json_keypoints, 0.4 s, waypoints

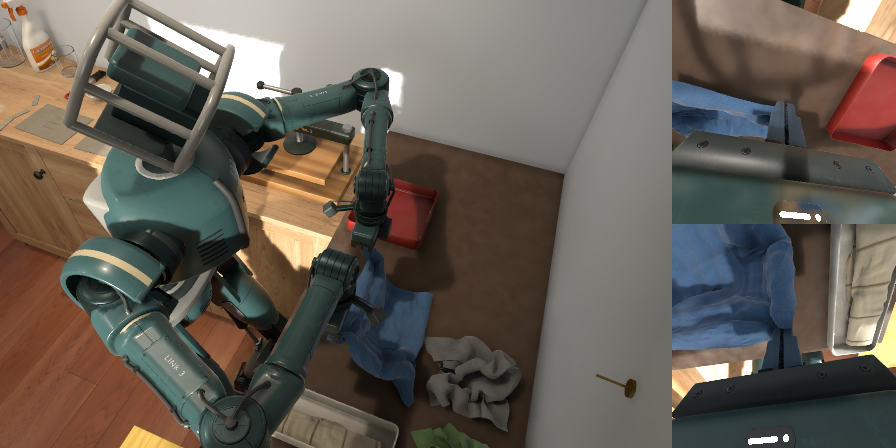R 368 -62 126, -1 0 -100, 1 -100 0, 3. L 371 153 125, 1 1 -100, 0 100 1, 2. Base. Camera 529 -540 1017, -21 63 -75, 95 33 1
{"right": {"points": [368.9, -61.8, 246.2, 368.2, -50.4, 126.2, 368.4, -73.2, 126.2]}, "left": {"points": [369.7, 151.9, 245.4, 370.6, 164.3, 125.5, 370.5, 142.2, 125.3]}, "base": [0.0, 0.0, 0.000]}

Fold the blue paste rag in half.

{"right": {"points": [338.0, -62.7, 234.8, 337.2, -52.6, 114.8, 337.3, -73.8, 114.9]}, "left": {"points": [338.5, 152.2, 233.2, 339.5, 165.1, 113.4, 339.5, 142.6, 113.1]}, "base": [-0.2, 0.0, 0.000]}
